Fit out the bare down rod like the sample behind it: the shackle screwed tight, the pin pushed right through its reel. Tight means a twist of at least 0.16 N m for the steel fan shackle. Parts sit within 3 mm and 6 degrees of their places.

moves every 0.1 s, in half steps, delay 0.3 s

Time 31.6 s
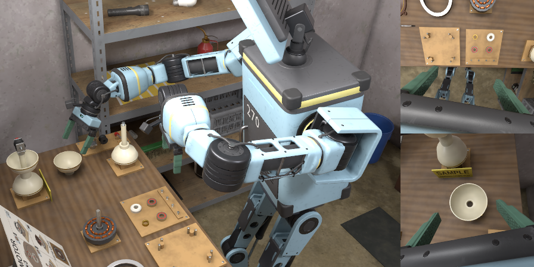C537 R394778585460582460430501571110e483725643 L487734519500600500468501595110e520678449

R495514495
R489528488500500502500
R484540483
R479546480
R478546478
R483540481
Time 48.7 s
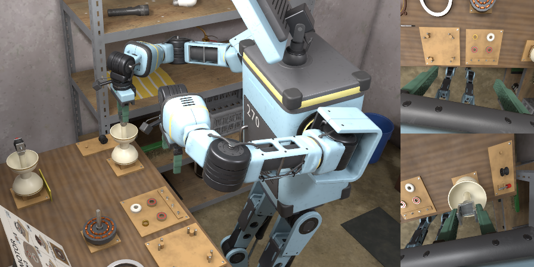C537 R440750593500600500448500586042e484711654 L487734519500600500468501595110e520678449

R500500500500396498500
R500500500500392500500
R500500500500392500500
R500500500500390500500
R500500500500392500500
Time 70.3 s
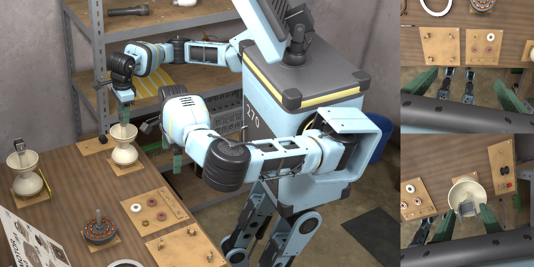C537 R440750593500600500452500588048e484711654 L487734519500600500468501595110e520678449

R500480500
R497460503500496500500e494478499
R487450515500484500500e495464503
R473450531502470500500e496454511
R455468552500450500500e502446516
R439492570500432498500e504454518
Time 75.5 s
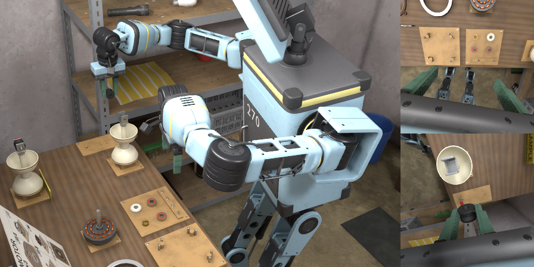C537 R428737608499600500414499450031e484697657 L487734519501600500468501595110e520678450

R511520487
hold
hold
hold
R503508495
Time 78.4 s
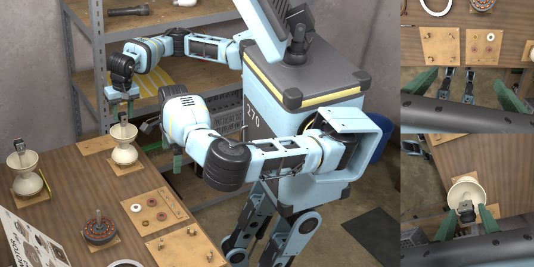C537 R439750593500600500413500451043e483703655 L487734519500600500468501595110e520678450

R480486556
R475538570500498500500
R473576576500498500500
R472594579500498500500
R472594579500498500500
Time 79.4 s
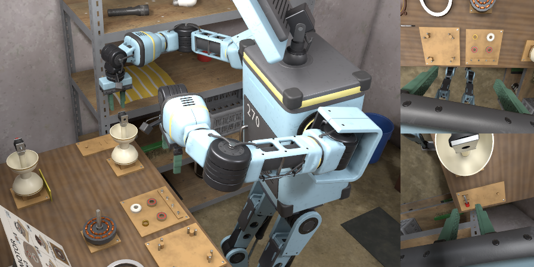C537 R429760622501600499414500449032e492703665 L487734519500600500468500595110e520678450

R490576529
R496560511
R499542502
R500520500
hold
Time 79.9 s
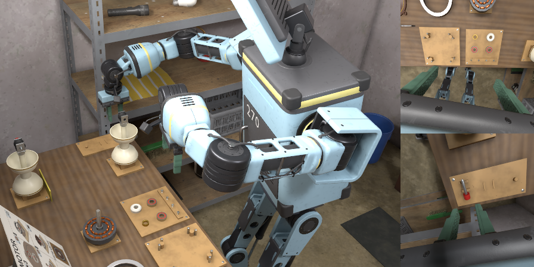C537 R424784638501600499415500447032e492709665 L487734519500600500468501595110e520678449

hold
hold
R500516498
R500532498
R500544498500498500500
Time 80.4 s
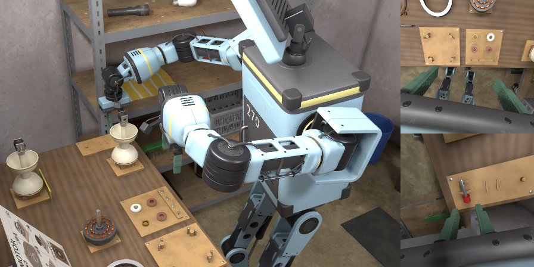C537 R424790638500600500415500447032e492711664 L487734519500600500468501595110e520678449

R500546500
R502540500
R502528500
R500516500
hold
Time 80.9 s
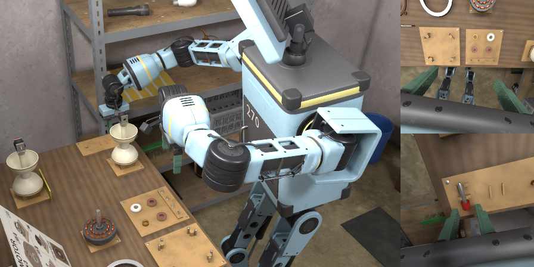C537 R424799638500600500415500447032e491715661 L487734519500600500468501595110e520678449

hold
hold
R500500500500500500468
hold
hold
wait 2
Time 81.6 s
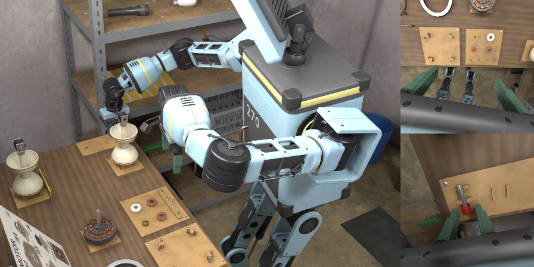C537 R424802638500600500415500447032e491717660 L487734519500600500468501595110e520678449

hold
R500488500
R500470500
R499448494502502501500
R501426485507502502500
R500404475512502505500
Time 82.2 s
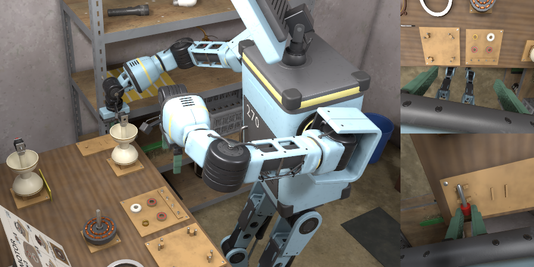C537 R424800638500600500415500447016e491717660 L487734519500600500468501595110e520678449

R501390463514502509500
R503384454517502510500
R503380452519504510500
R501388454517504510500
R502396456516502508500e476470479
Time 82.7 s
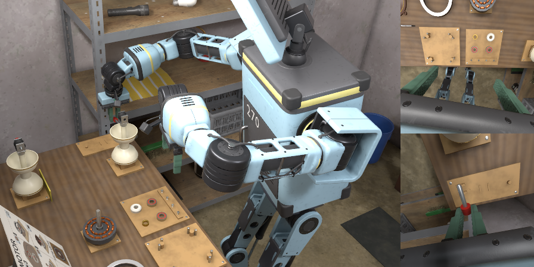C537 R424776631494599509415500448016e492708664 L487734519500600500468501595110e520678449

R506424457512502507500
R512462454507502504500
R516492457
R518498463502500500500
R514500474
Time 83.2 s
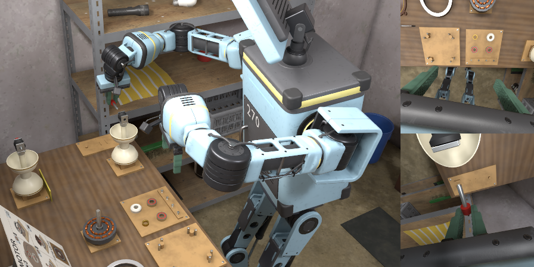C537 R426750619486596523413500450016e487700661 L487734519500600500468501595110e520678450

hold
hold
R500500500
hold
R501500498
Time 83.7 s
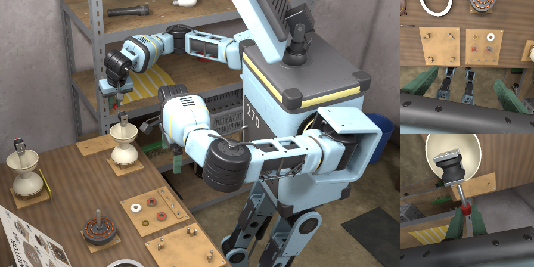C537 R429750612487596524413501450016e485701657 L487734519500600500468501595110e520678450

R504500493
R506500492
R506502492
R506502490
R506500490
R506500490
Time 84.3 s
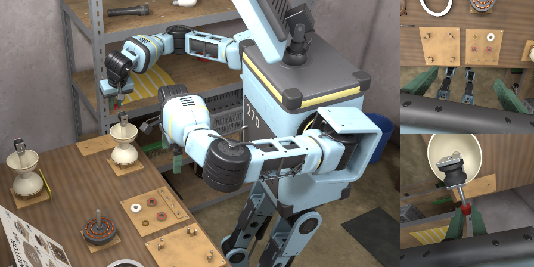C537 R430750610487596524413501450016e484701657 L487734519500600500468501595110e520678449

R506500490500498500500
R506500490
R506500490
R505500488
R505500488
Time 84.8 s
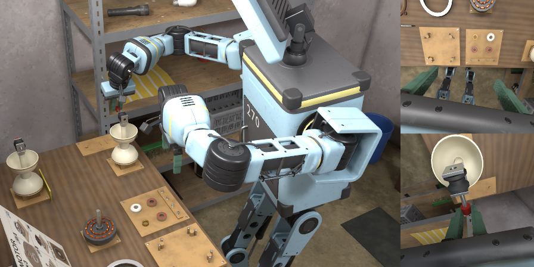C537 R432750608486596524414501450016e484702656 L487734519500600500468501595110e520678449

R506500490
R506500490
R506500490
R506500490
R506500490
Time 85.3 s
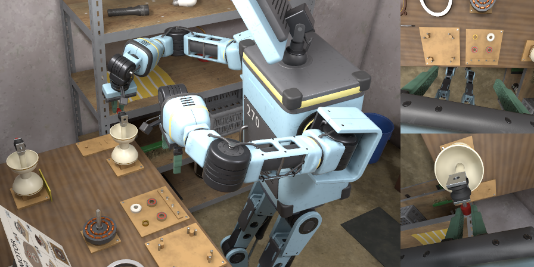C537 R433750605487596524414501450016e483702655 L487734519500600500468501595110e520678449

R506500490
R506500490
R506500490
R506500490
R504498491
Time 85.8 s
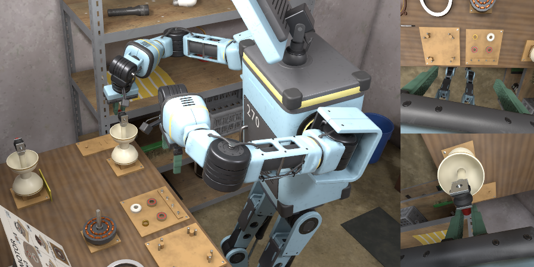C537 R435750602487596524414501450016e482702654 L487734519500600500468501595110e520678449

hold
hold
R500500500500500500516
hold
hold
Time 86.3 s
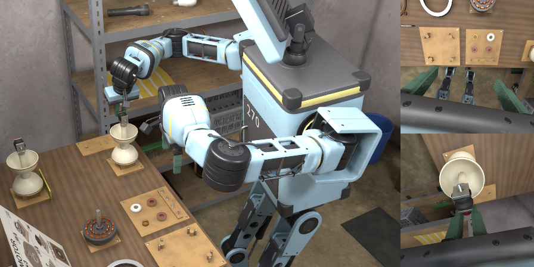C537 R436750600487596524414501450016e482703653 L487734519500600500468501595110e520678449

hold
hold
hold
R499488504
R496474507498500500540
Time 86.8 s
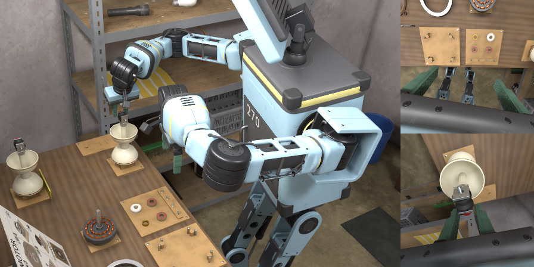C537 R436750600487596524414501450032e482703653 L487734519500600500468501595110e520678449

R494460510494500499540
R496452507490500494540
R500446502483500490527
R503442497478500487500
R503448495478500487500
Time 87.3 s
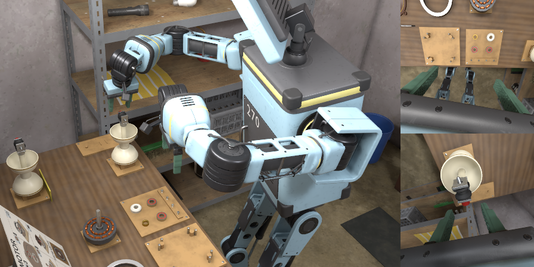C537 R435744602487597521414500450061e482701654 L487734519500600500468501595110e520678449

R503458495481500488500
R501468496484500492500
R501478498490500494500
R501490498495500497500
hold
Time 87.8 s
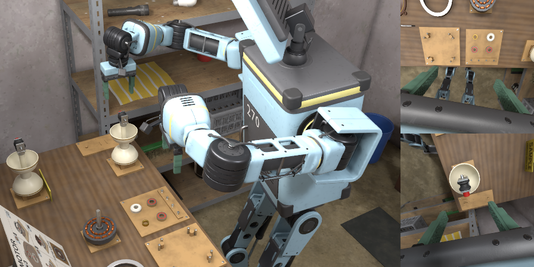C537 R436730601498600503414500450080e483697656 L487734519500600500468501595110e520678449

R500500500
hold
hold
hold
hold
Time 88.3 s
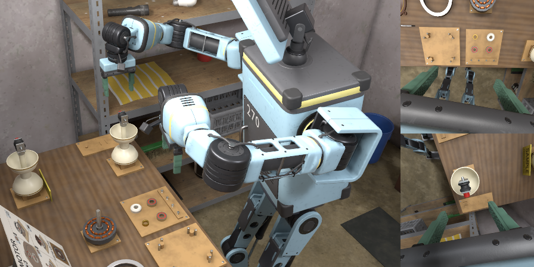C537 R436728600500600500414500450080e483696656 L487734519500600500468501595110e520678449

hold
hold
hold
hold
hold
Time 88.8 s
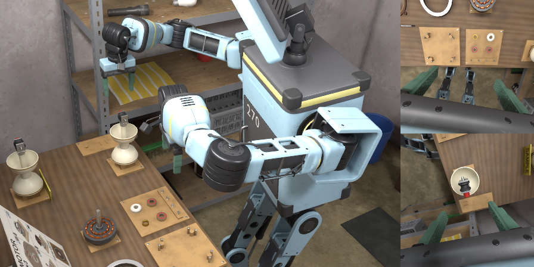C537 R436728601500600500414500450080e483696656 L487734519500600500468501595110e520678449

done
